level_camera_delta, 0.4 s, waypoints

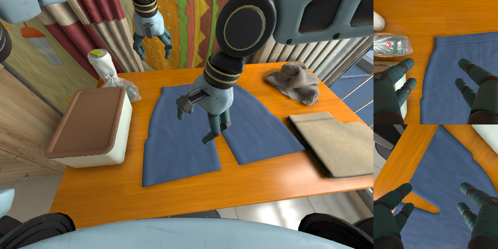R 29 288 203, -21 98 -4, -68 -12 72, 73, tips 19 -44 131, 19 45 131, -19 45 131, -19 -46 131. L -113 259 492, -6 96 27, 99 2 12, 67, tips 19 43 131, 19 -41 131, -19 -41 131, -19 41 131. Base. Head 0 55. Camera 508, 0 82 57, 100 0 0

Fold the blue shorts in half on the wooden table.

R430560470491526508489t500506500i500494500m500494500r500506500 L500560530511497501492t500495500i500503500m500503500r500496500 B501501500 E499500
